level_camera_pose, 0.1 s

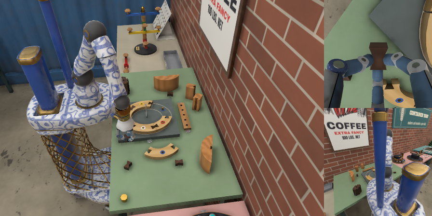R -199 990 871, 0 100 0, 93 0 38, 13, tips 0 -15 146, 13 8 146, -12 6 146. Base. Camera 1068, -1 67 74, 100 2 0
R450747468500600500593500538013t500500500i500500500m500500500 B500500500

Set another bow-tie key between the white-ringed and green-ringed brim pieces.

R452744480500600500594500534000t500518490i477486485m523487484
